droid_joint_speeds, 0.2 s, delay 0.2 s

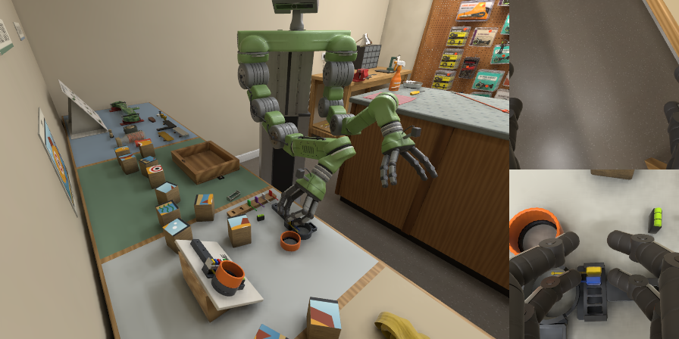R joints -22 40 15 53 90 125 -59, 685 -146 925, 30 -64 -71, -91 -42 0, 22, tips 18 -19 147, 18 19 147, -18 20 146, -18 -20 146. L joints 0 -9 76 61 142 100 -113, 663 230 1021, 70 12 -71, 17 -98 0, 126, tips 18 74 147, 18 -74 147, -18 -74 147, -18 74 147. Torso joints 653. Base. Camera 1262 -306 1430, -86 8 -50, 10 100 0

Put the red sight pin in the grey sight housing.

[-0.03, -0.78, 0.67, 0.64, -0.45, 0.56, -0.81, 0.82, 0.000, 0.000, 0.000, 0.000, 0.000, 0.000, 0.000, 0.000, 0.000, 0.000, 0.000, 0.000, 0.00, -0.01, 0.01, 0.01, -0.01, 0.01, 0.00, 0.00, 0.000, 0.000, 0.000, 0.000, 0.000, 0.000, 0.000, 0.000, 0.000, 0.000, 0.000, 0.000, -0.001, 0.000, 0.000, 0.00]
